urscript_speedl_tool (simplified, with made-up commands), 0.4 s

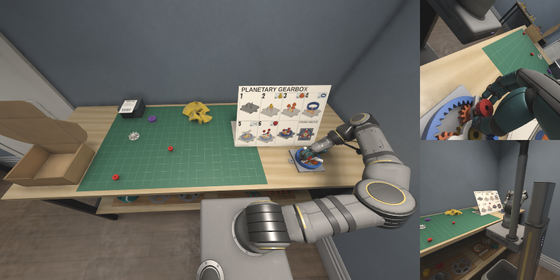R 448 552 328, -1 100 1, -99 -1 -15, 29, tips 13 19 104, 20 60 105, 6 60 105. Base. Camera 616, 0 79 61, 100 0 0

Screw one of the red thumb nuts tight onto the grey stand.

speedl(in_tool([-0.001, 0.002, -0.001, -0.02, 0.00, -1.03]), a=5)
rq_move(198)
set_thumb([0.000, 0.013, 0.000])
set_index([0.000, -0.015, 0.000])
set_middle([0.000, -0.012, 0.000])
set_base([0.000, 0.000, 0.000])
